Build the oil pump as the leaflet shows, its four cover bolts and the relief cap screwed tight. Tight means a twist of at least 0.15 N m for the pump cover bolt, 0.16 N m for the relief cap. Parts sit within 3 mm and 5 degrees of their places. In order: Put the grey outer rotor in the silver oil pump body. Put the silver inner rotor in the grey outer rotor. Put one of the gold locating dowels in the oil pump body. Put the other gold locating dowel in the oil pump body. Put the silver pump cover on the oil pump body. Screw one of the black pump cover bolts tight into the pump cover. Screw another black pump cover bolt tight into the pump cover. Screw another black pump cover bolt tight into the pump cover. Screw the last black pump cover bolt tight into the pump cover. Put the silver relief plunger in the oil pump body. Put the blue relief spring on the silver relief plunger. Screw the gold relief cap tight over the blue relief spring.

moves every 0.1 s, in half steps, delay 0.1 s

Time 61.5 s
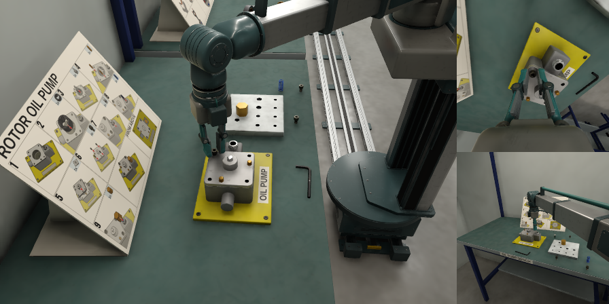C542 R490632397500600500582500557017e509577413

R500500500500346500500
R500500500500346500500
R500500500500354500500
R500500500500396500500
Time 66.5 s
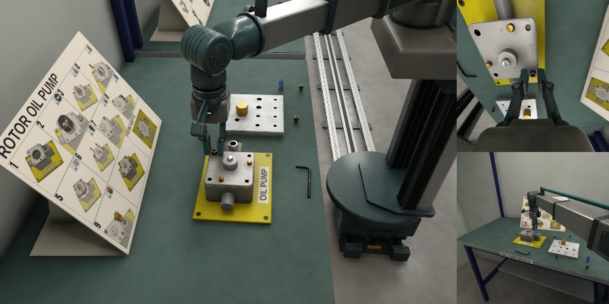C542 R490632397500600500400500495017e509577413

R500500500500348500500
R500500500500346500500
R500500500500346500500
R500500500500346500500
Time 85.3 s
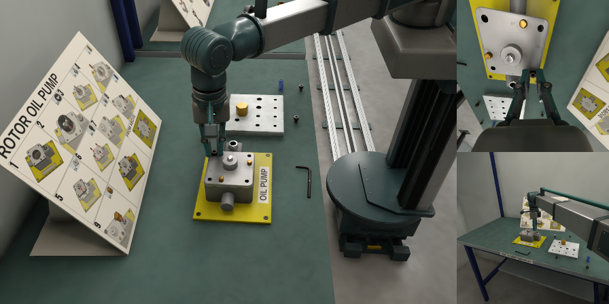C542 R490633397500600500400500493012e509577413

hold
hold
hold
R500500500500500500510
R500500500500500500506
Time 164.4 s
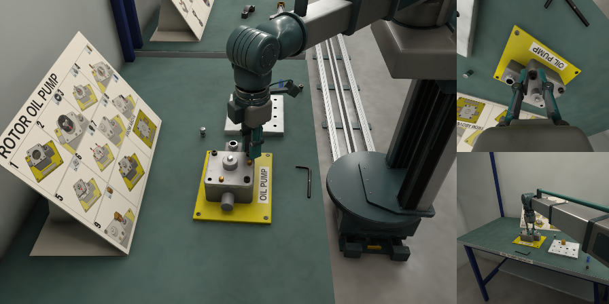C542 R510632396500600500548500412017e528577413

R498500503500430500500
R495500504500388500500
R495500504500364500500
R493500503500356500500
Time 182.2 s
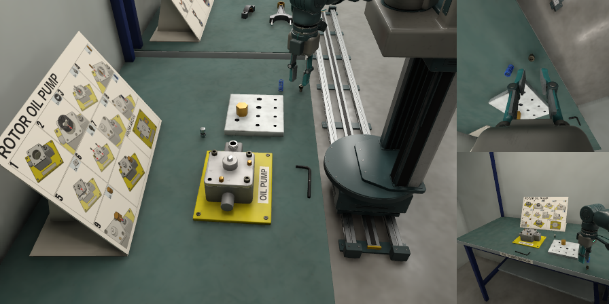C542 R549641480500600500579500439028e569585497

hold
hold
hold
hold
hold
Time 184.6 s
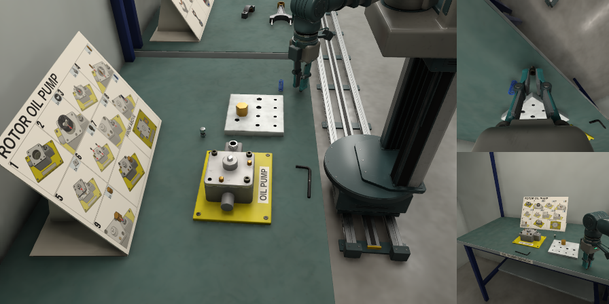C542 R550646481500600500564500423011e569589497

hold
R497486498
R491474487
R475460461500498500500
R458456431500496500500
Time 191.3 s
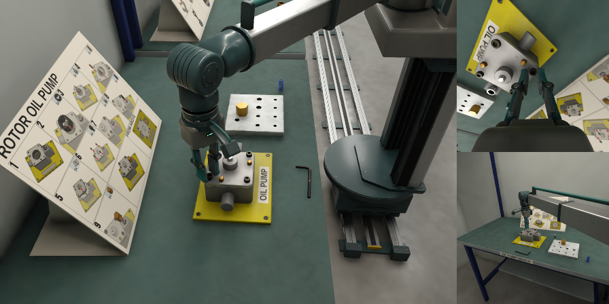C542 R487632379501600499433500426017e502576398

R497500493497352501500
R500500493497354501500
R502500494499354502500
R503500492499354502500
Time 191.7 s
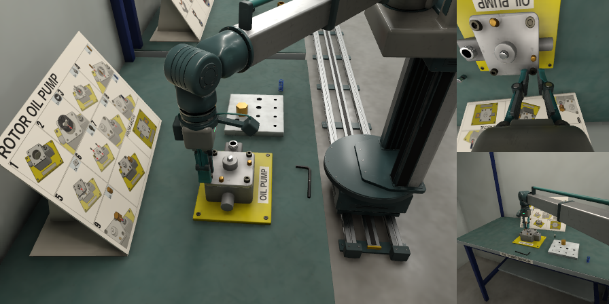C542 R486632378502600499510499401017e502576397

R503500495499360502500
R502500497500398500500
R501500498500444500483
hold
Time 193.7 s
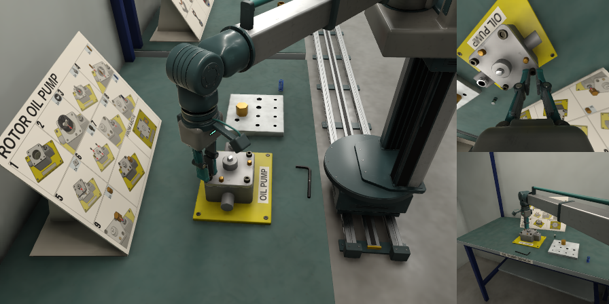C542 R487632379501600499422500437011e503576398

R503500502501556498510
R502500501501520498506
hold
hold
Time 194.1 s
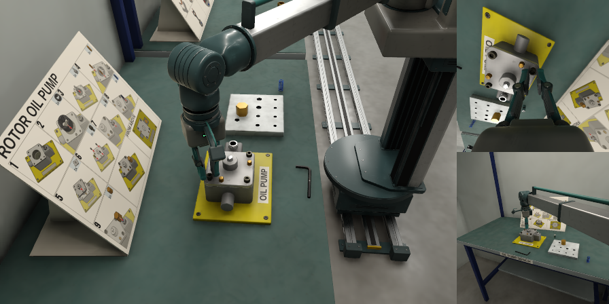C542 R487632379501600499406501467017e503576399

R498500499500492500500
R498500499500452500500
R495500497499408502500
R495500497499372502500
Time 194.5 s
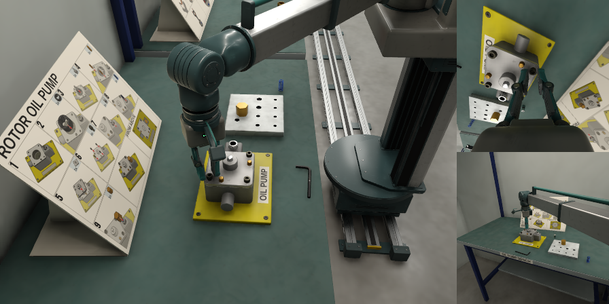C542 R487632379502600499410501455017e503576398

R494500494497358501500
R497500493497354501500
R497500493497354501500
R500500493497354501500
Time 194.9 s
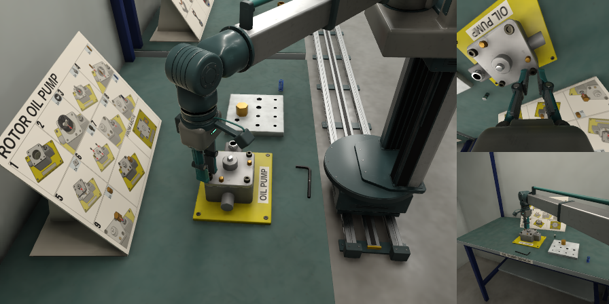C542 R486632378502600499469500405017e502576397

R500500493499354502500
R503500492499352502500
R504500493499360502500
R503500495497398501500
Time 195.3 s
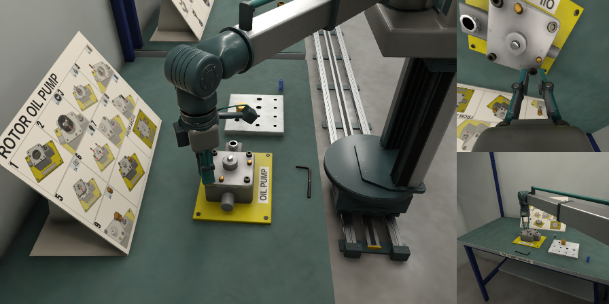C542 R486632377501600500550499413017e502576396

R501500498500444500483
hold
R500500500500496500500
hold
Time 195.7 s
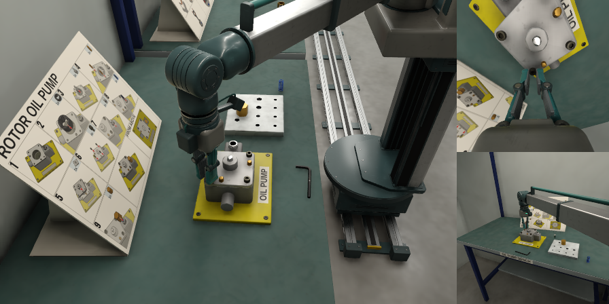C542 R487632377501600500576499435011e502576396

R500500500500508500500
R499500502500548500500
R497500505501592498500
R496500507501628498500
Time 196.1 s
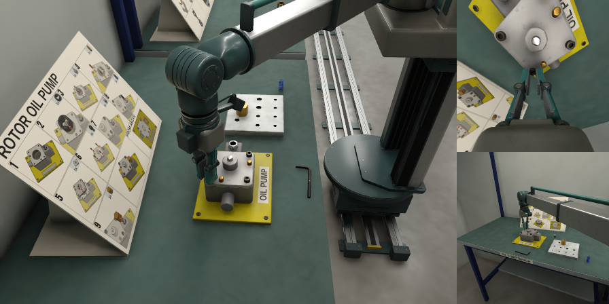C542 R487632377501600499567499426011e502576396

R497500508503642499500
R499500509503646499500
R500500507503646499500
R502500508503646499500
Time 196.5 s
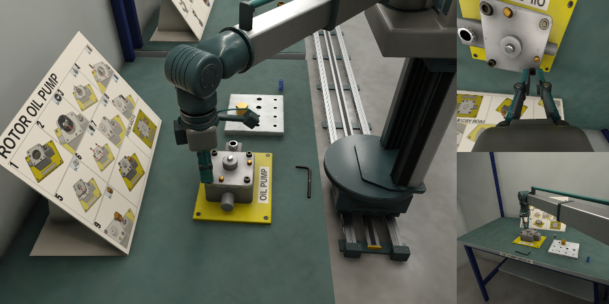C542 R486632378501600499494499400011e502576397

R503500507503646499500
R505500508504648498500
R506500506502640497500
R504500505501602498500
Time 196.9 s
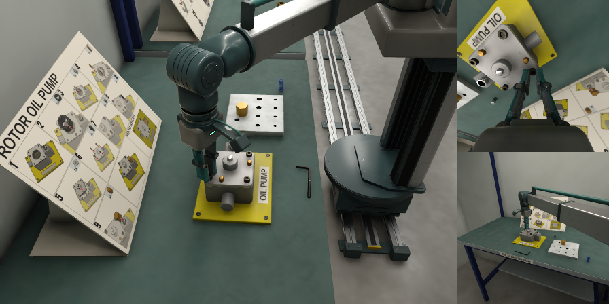C542 R487632379501600499422501437011e503576398

R503500502501556498510
R502500501502520501506
hold
hold
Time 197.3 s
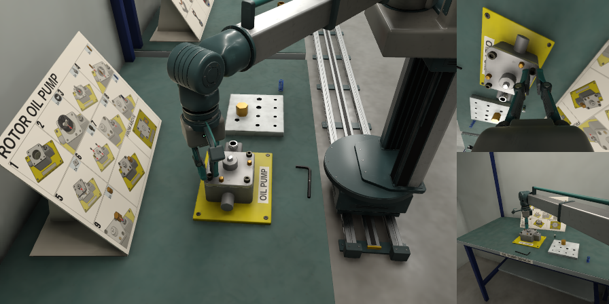C542 R487632379501600499405501467017e503576398

R498502499500492500500
R497500498498452499500
R495500497498408499500
R496500495497372501500
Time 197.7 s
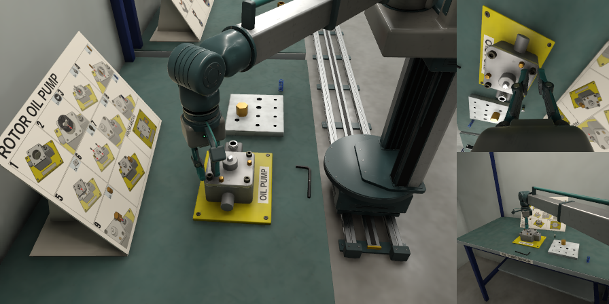C542 R487632379501600499410501456017e503576398

R496500495499358502500
R497500493499354502500
R497500493499354502500
R500500493497354501500
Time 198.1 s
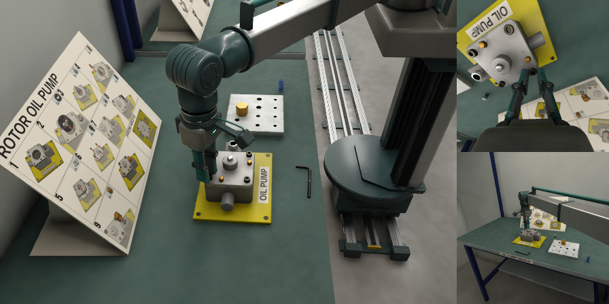C542 R486632378501600500469500405017e502576397

R500500493497352501500
R503500492497352501500
R503500495499360502500
R503500495500400500500
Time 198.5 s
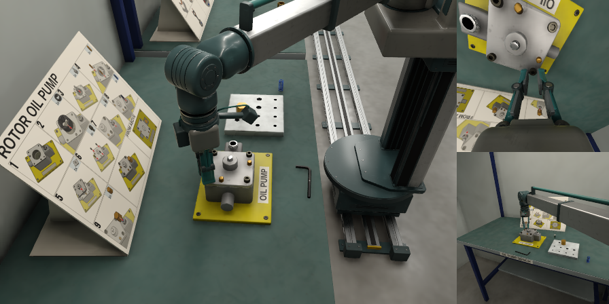C542 R486632377501600499550499413017e502576396

R501500498500444500500
hold
hold
hold
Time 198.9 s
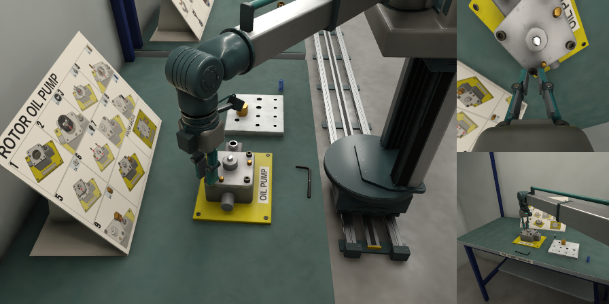C542 R487632377502600500576499435017e502576396

hold
R500500500500502500483
hold
hold
hold
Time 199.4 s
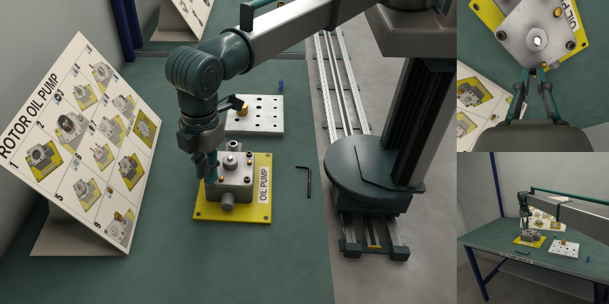C542 R487632377502600500576499435011e502576396

hold
hold
R499500502500524500500
R498500503500568500500
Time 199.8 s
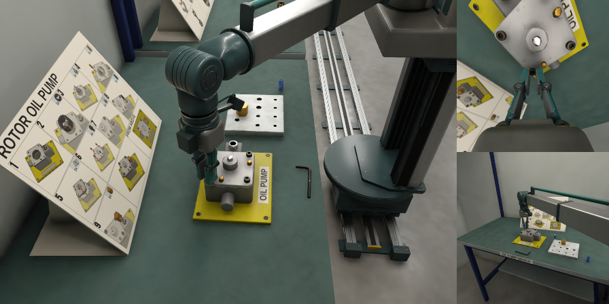C542 R487632377502600500574499433011e502576396

R497500505503612499500
R497500508503636499500
R497500508503644499500
R499500509503646499500
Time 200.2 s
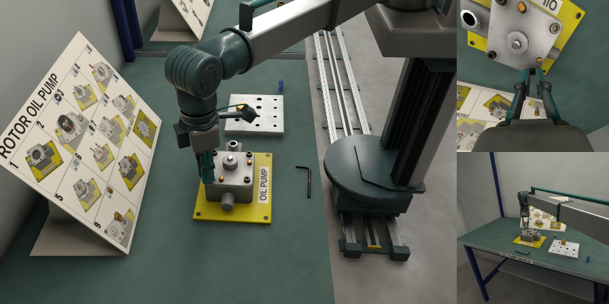C542 R486632378501600499515499401011e502576397

R502500508503648499500
R503500507503648499500
R505500508503648499500
R506500506501646498500
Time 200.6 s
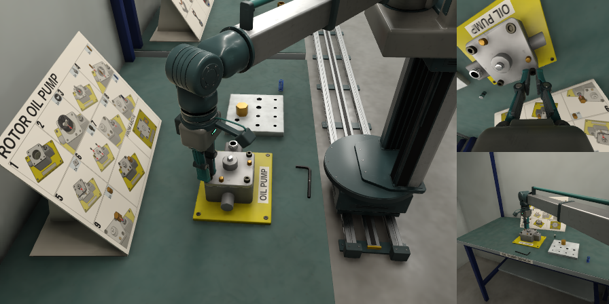C542 R487632379501600499437500423011e502576398

R504500505501622498500
R503500502501578498500
R502500501501536498510
R502500501501510498506
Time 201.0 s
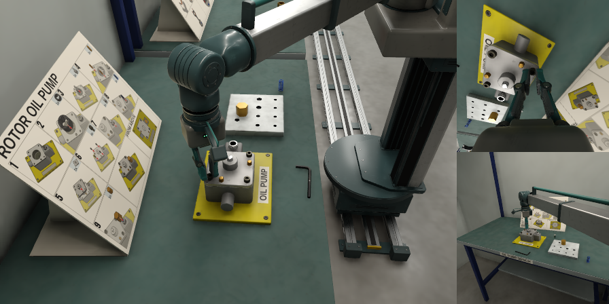C542 R487632379501600499406501466011e503576398

hold
hold
R498500499500474500500
R497500498499430502500
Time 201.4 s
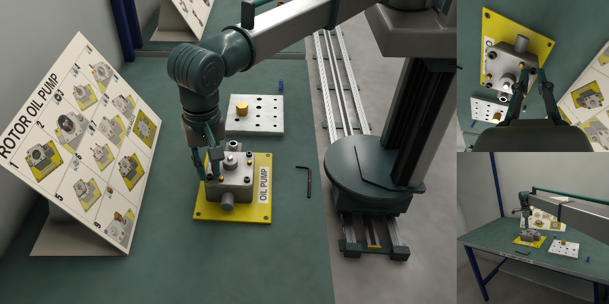C542 R487632379502600499406502465017e503577398

R495500497499388502500
R494500494497364501500
R494500494497356501500
R497500493497354501500
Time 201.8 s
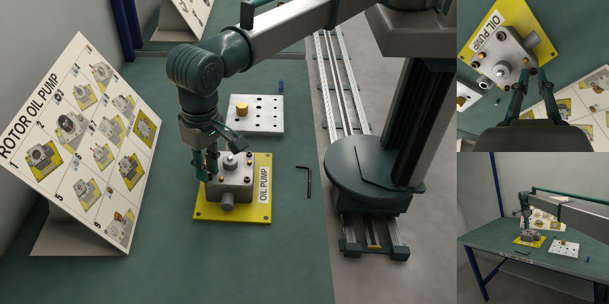C542 R486632379502600499450500414017e502576398

R497500493497352501500
R500500493499352502500
R503500492499352502500
R504500493497354501500
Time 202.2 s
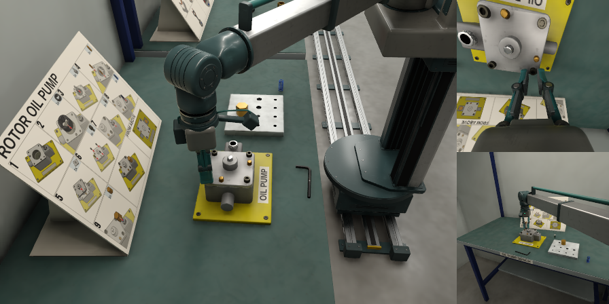C542 R486632377501600500531499405017e502576396

R503500495497378501500
R502500497498422499500
R501500498500464500483
hold
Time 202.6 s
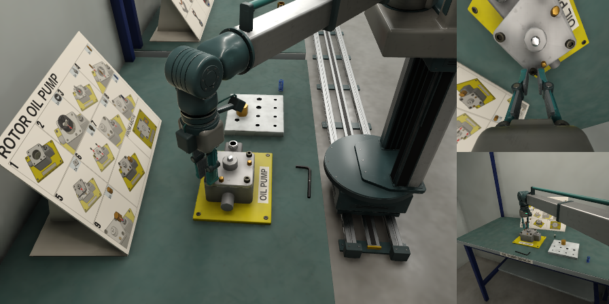C542 R487632377502600499575498434017e502576396

hold
hold
hold
hold
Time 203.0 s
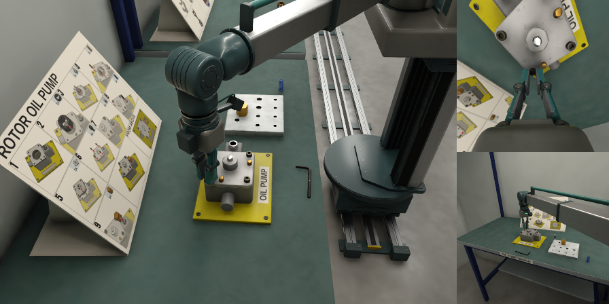C542 R487632377502600500576498435011e502576396

R499500502500526500500
R498500503500570500500
R497500505502612501500
R496500507503636499500
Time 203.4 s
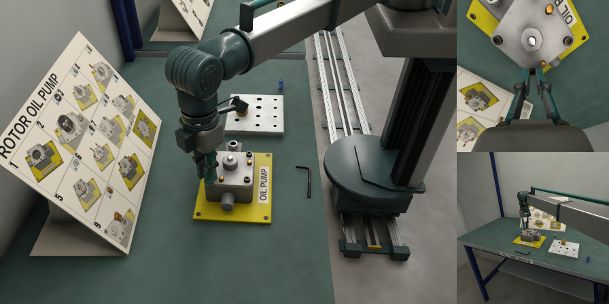C542 R487632377501600499553499415011e502576396

R497500508503644499500
R499500509503646499500
R502500508503648499500
R502500508503648499500
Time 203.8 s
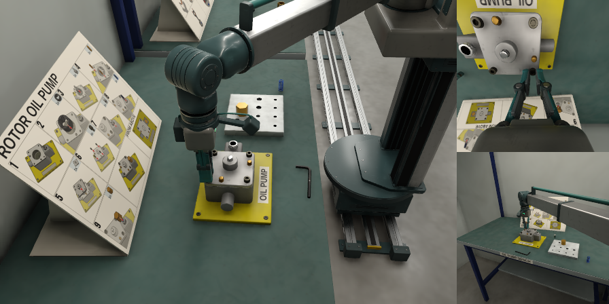C542 R486632378501600499474500403011e502577397

R503500507503648499500
R506500506503646499500
R504500505501622498500
R502500504501578498500
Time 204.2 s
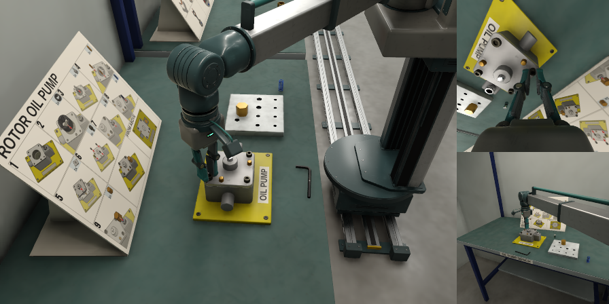C542 R487632379501600499412501453011e503577398

R501500503501536498510
R501500503501510498506
hold
hold
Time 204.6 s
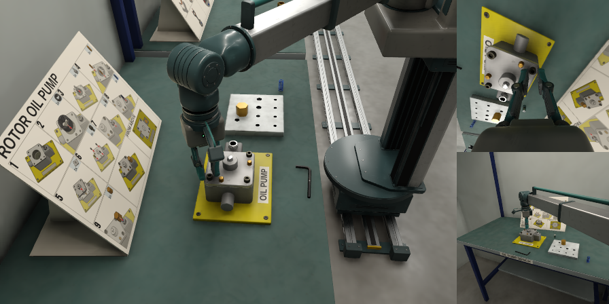C542 R487632380502600499406501467017e503577399

R499500497500474500500
R498500496499430502500
R496500495499388502500
R494500494497364501500
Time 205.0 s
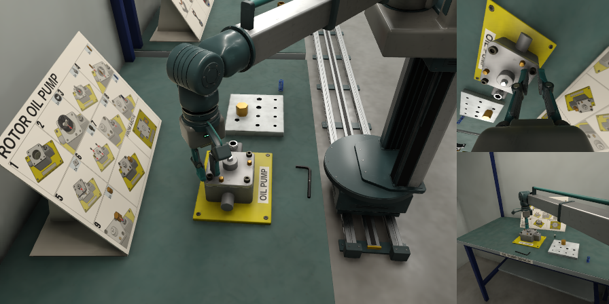C542 R487632379501600499420501441017e503577398

R494500494497356501500
R497502493497354501500
R499502494497352501500
R500500493499352502500
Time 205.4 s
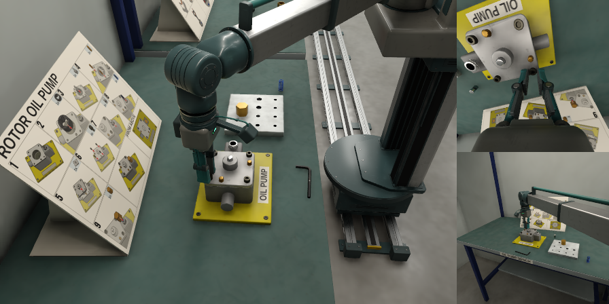C542 R486632378502600499489499401017e502577397

R502500494499352502500
R503500492499354502500
R503500495497378501500
R502500497498422499500
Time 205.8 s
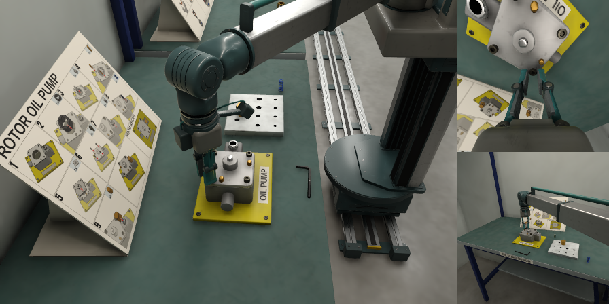C542 R487632377501600500565499424017e502577396

R501500498500464500483
R500500500500490500500
hold
R500500500
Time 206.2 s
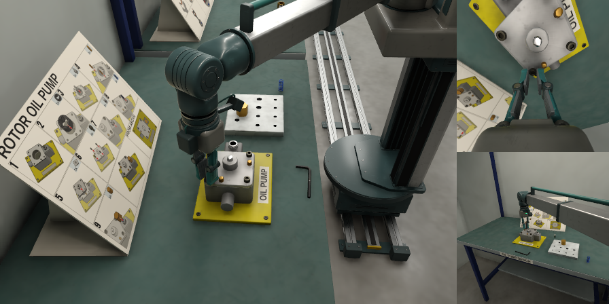C542 R487632377502600499576498435011e502577396

hold
hold
R499500502500526500500
R498500503500570500500
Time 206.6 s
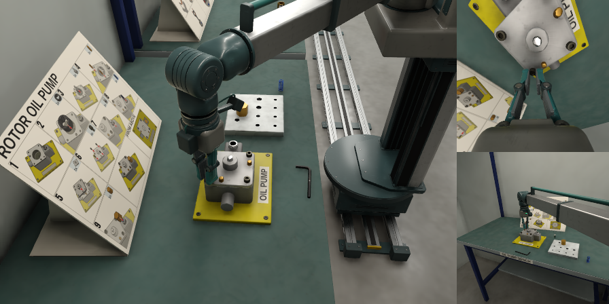C542 R487632377502600499574498433011e502577396

R497500505503612499500
R496500507503636499500
R497500508503644499500
R499500509503646499500
